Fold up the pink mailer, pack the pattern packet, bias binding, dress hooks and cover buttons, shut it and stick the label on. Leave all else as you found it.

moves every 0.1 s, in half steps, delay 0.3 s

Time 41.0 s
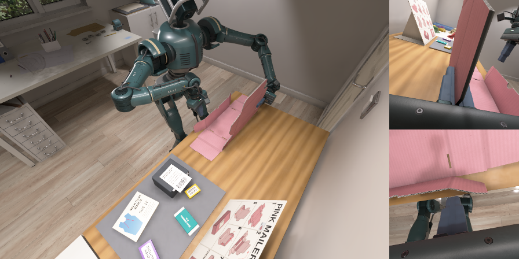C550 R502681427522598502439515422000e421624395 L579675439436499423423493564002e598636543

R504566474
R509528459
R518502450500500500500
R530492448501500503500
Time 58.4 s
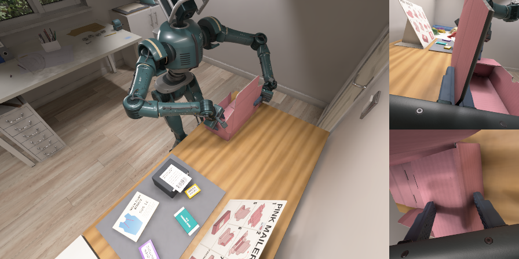C550 R530686418536588531446546429058e436630394 L576675443436500423423507564002e598636548

R501514498464506513500
R499516497462508512500
R499522497463508510495
R501534491465506499500
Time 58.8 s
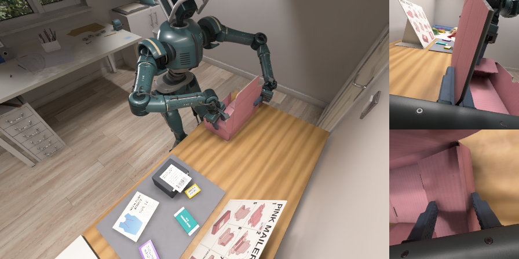C550 R530688418528596505441521422054e444627393 L576675443436500423423507564002e598636548

R506544487471504489500e517512503
R504548486482502491500e508516503
R503548488
hold
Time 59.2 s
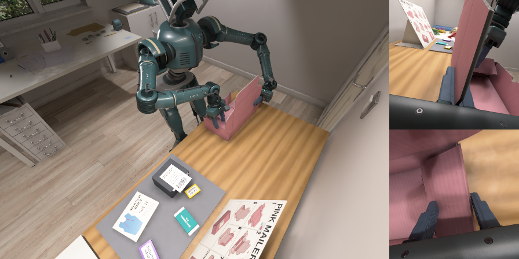C550 R531688418529594481437503422052e448626394 L576675443437499423423508563002e598636548

hold
hold
hold
hold
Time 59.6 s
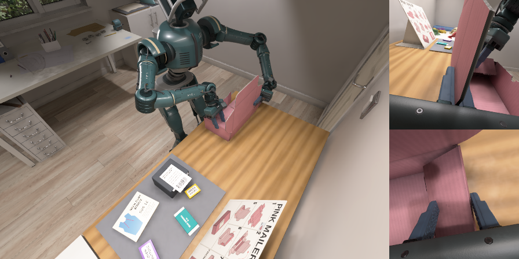C550 R531688418534591477438503422051e448626394 L576675443437499423423508563002e598636548

hold
R503540488497504508511
R502538485
R501534484496504510500
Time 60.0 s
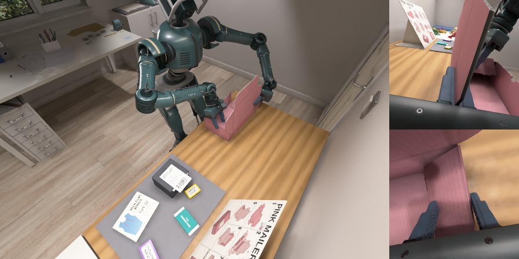C550 R531689418533591477438503422051e448626394 L576675443437499423423508563002e598636548

R495524485
R498530485492504502500
R499540483488504497500
R498548485487504494500
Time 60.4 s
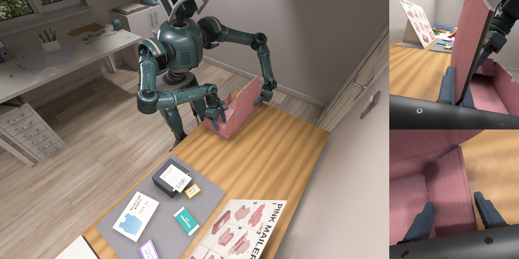C550 R532690417532592477437502422062e450626394 L576675443436499423423508563002e598636548

R496552483486504496500
R493550484490504501500
hold
hold
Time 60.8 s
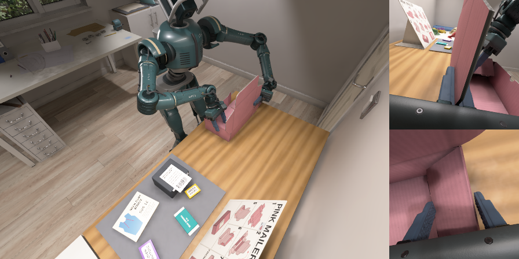C550 R533692417539588472437503423063e448629394 L576675443436499423423508563002e598636548

hold
R494516491498504506497
R493522493
R494528494
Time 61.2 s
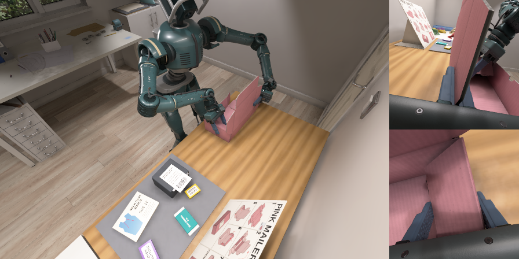C550 R533696416540586469437502423064e449631394 L575675442436499423423507563002e598636548

R495530497
R497528498
R497524498
R495526497
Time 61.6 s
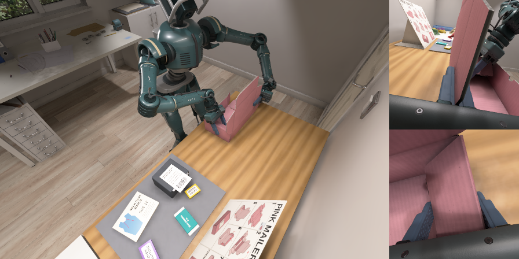C550 R533698415539587469436501423063e449632394 L575675442436499423423507563002e598636548

R495528497
R495528497
R495528497499502502500
hold
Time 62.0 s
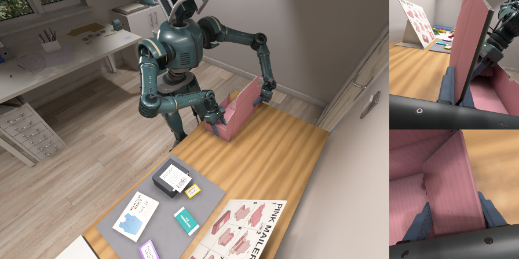C550 R533699416538587469436500423063e450632394 L575675442437499423423507563002e598636548

hold
hold
R497530498
R497534498
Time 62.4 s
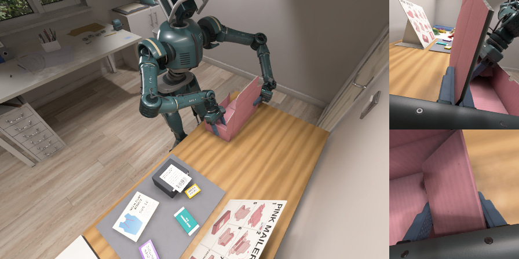C550 R533699416537587468436499423063e450632395 L575675442437499423423507563002e598636548

R497536498
R497536498
R497538498
hold
hold
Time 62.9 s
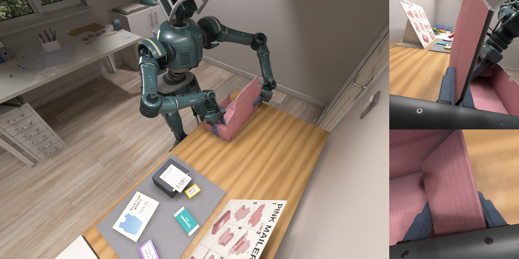C550 R533700415536587468436498423063e451633395 L575675442437500423423507563002e598636548

hold
R499536497500502496512
R500536500
R502534501502502494500
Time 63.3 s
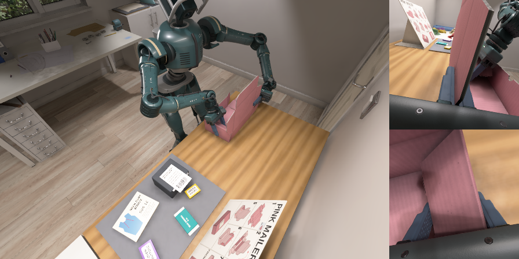C550 R533700415535588468436497423063e451633395 L575675442437499423423507563002e598636548

hold
R503534502
R503534502
R505534503
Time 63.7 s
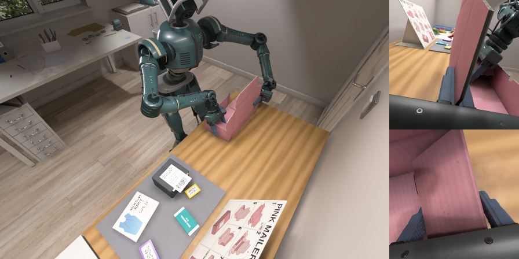C550 R533700416534588468436497423075e452633395 L575675442437500423423507563002e598636548

hold
hold
hold
R503534499
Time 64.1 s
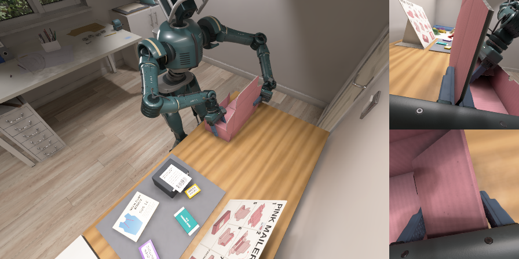C550 R533700416535588468437497423075e452633395 L575675442437499423423507563002e598636548

hold
hold
hold
hold
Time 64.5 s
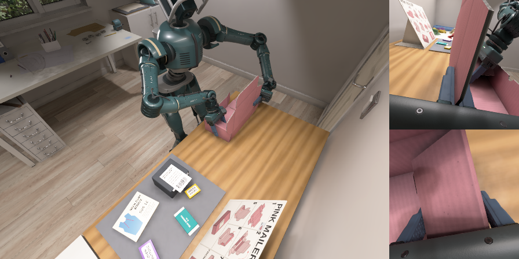C550 R533700416535588469437497423075e452633395 L575675442437499423423507563002e598636548

hold
R503532492500500493490
R502532485501498491476
R498530477
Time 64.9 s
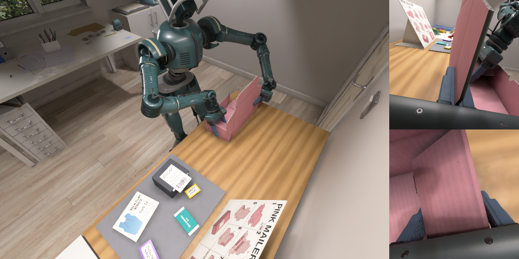C550 R533700416535588468437497423075e452633395 L575675442437499423423507563002e598636548

R497530475501500491490
R496528469499500490490
R491528466499502490490
R488522466500504488490
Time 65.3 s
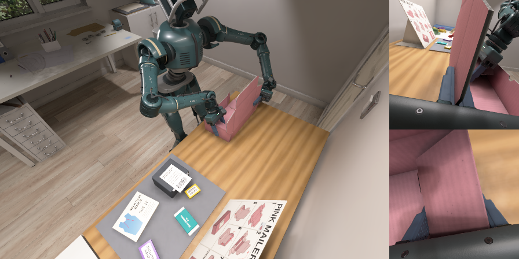C550 R533700416535589470439498421065e451632395 L575674442437500422423507563002e598636548

R485518467
R487512468
R485508467
R487502468
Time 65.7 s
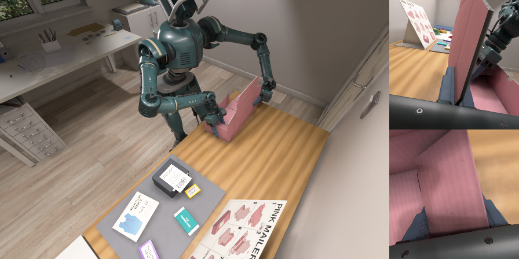C550 R532700414536588470440497420065e449632394 L575674441437500422422507563003e598636548

R487498468
R488498471
hold
hold
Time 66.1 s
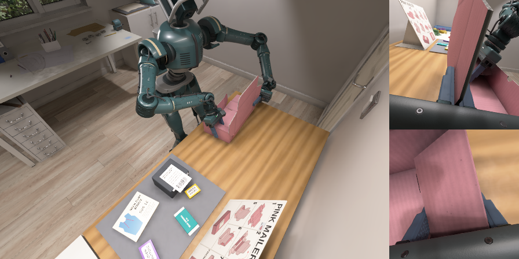C550 R531699412537588472442498419065e446631394 L574673440437499422422507563003e598636547

R491504473
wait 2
R497506489498510492510
R506506502498510492513
R509506508
R506506513501506491500
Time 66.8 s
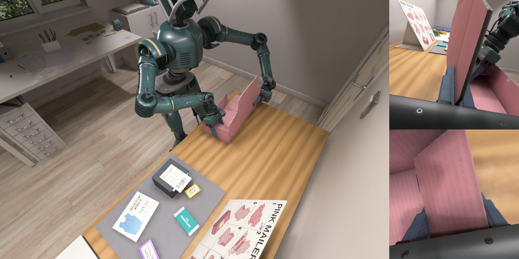C550 R531699412537589472442498419065e446631394 L574673440437499422422507563003e598636547

R504508509
R505510510e506506502
Re506502502
R501510503
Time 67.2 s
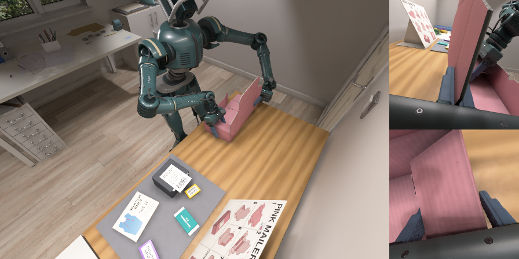C550 R533699414538587469439499421078e448633394 L576674442437500422422507562003e598636548

hold
hold
R506492506503504495519
R514476511505506489523
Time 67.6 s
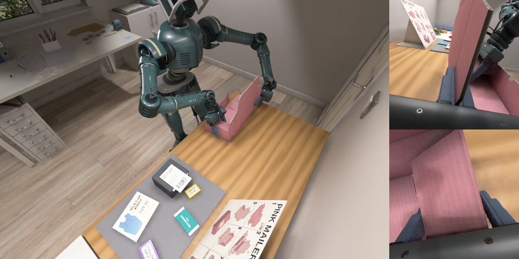C550 R533699415539587469438500421078e450632394 L576675442437500422422507562003e598636548

R517468506501512479500
R509470501500518474516
R503472499501522472500
R501472498501522472500
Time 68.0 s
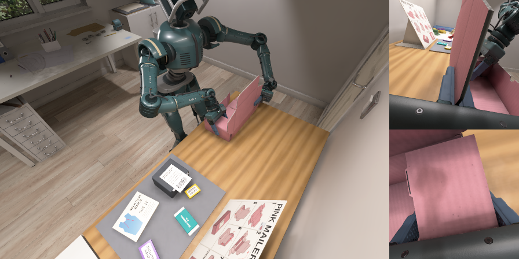C550 R536695417543585469435505424097e449632394 L576675442436499423423507563002e598636548

R501474498501522472500
R497478498501522472500
R493482500502520471500
R490486501505518470500e471518501
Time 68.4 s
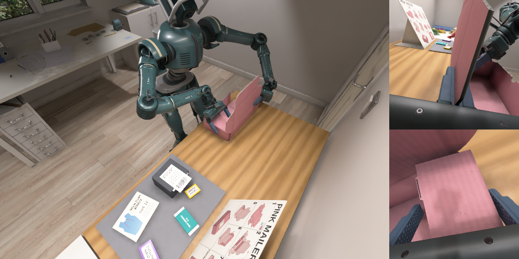C550 R536689416554575462426520435104e445635395 L576675442436499423423507564002e598636548

R487488499505518470500e473516502
R487486499505518470500
R488486500503516469500
R490486501504516472500
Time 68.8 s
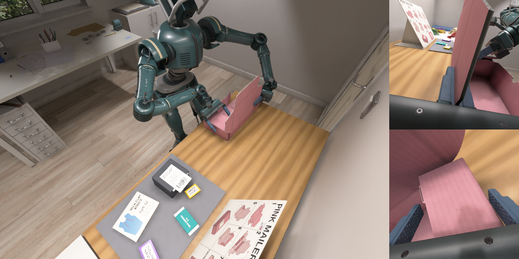C550 R534685416563563455424538447104e440639395 L576675442436499423423507564002e598636548

R493494500502510482500
R497498501
hold
hold
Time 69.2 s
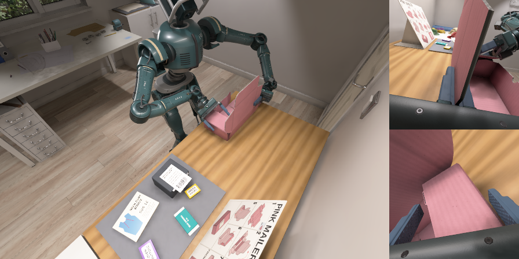C550 R532683416569552450428553456104e436644396 L576675442436499423423507564002e598636548

R492502502501506498476 L500502500
R482504505502510497500 L500504500
R479504508502512497500
R480504509499510497477
R481512512493504500500
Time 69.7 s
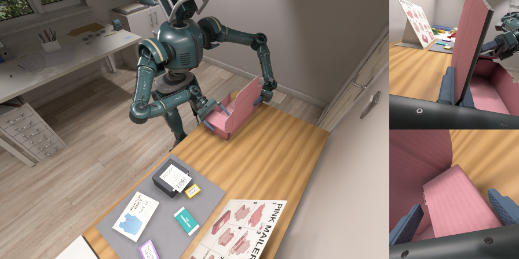C550 R531683416568551448427554457099e436645397 L576675442436499423423507564002e598636548

R482520514483494504483
R487524509480490509500e502504501
R497522501483488513500
R503522495484488514500
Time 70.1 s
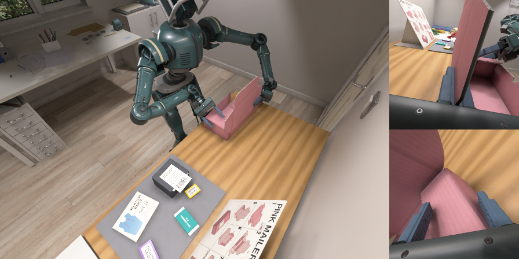C550 R526685419567549444426553459067e436648398 L576675443436499423423507564002e598636548

R505522496484490514497
R507516493489494510500
R510512488496498507500
R514504485498500503500
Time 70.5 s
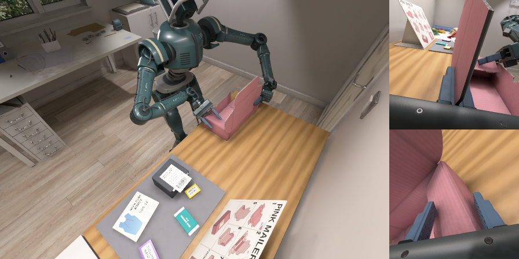C550 R526688419568547443427542446057e437648398 L576675443436499423423507564002e598636548

R516502486
hold
R503500495500500500503
R501500498
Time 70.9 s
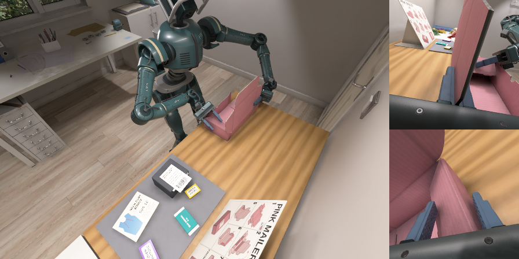C550 R528690417567547443426536443057e438648398 L576675443436499423423507563002e598636548

hold
R501500498500500500497
hold
hold
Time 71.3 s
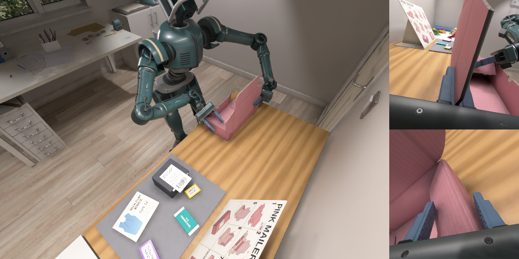C550 R529690416567547443426536443060e438647398 L576675443436499423423507563002e598636548

hold
hold
R499506502493494512496
R497512501488486523490e511480493
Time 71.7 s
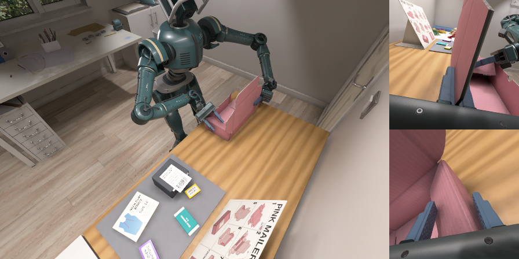C550 R529690416567547443426536443057e438647398 L576675442436499423423507563002e598636548

R496514502487482528500
R494514501489482529495
R492518502490482531500
R489518503492484531490
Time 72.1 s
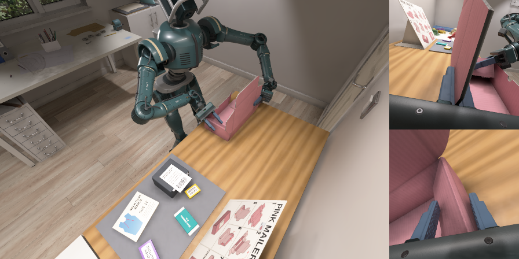C550 R528692417566552445428524435047e439644396 L576675443436499423423507563002e598636548

R487520501497484531500
R487520501501486529500
R490514501502492520500
hold
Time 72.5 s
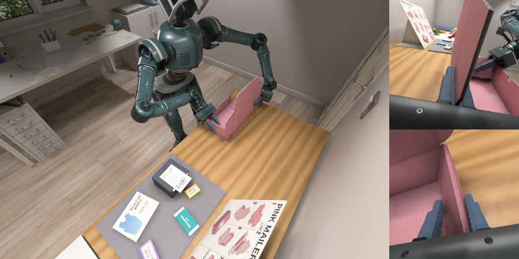C550 R526695417560563451434505425033e440640395 L576675442436499423423507563002e598636548

hold
hold
hold
R498504496501500503490
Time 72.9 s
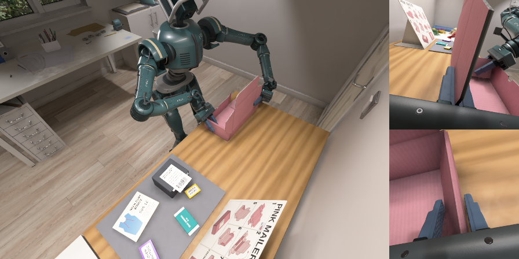C550 R525697418556568453436500423033e440638395 L576675443436499423423507563002e598636548

R494504494502500504479
R493506493504500505500e494490498
R491506492504502505476e495486497
R492506495503500507500e497490498
R494506498503500507500
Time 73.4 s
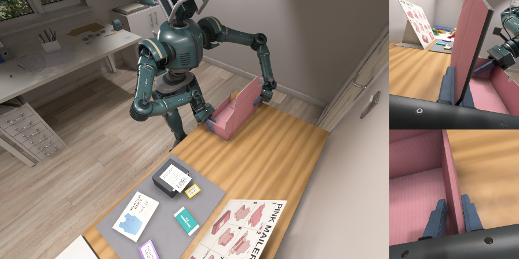C550 R524697417555570455437500423016e438637395 L576675442436499423423507563002e598636548

R494506498
hold
hold
hold
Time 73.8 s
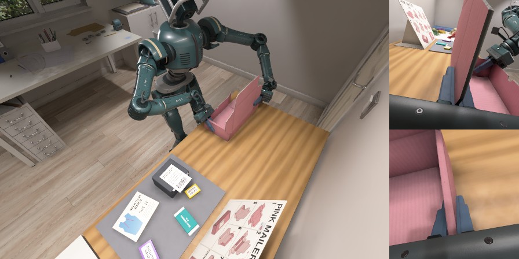C550 R523697416554572456437500423008e438636394 L576675442436499423423507564002e598636548

hold
hold
R497504498510500511508
R498504496514500518500
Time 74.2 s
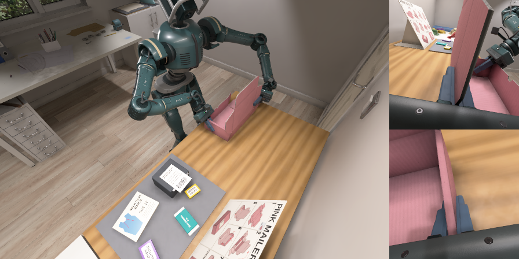C550 R523697416554571456437500423008e438636394 L576675442436499423423507564002e598636548

R502502494515502521508
R503500495514502518500
R508500491510502514500
R513500487506502509500
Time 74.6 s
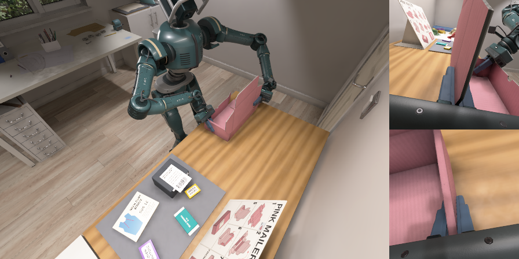C550 R523698416547579461437500422009e439633394 L576675442436499423423507563002e598636548

R516502486505502508500
R517502487505502508500
R514502490501504506508
hold
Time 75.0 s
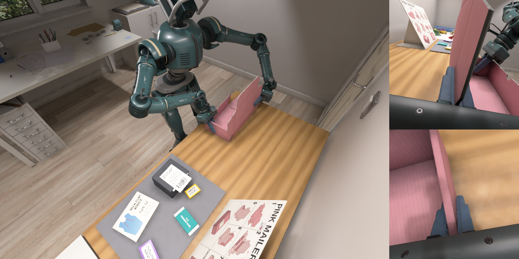C550 R525698414542584467437501422010e440631394 L577675442438499422422508562002e598637548

hold
R506498499498502503508
hold
hold
hold
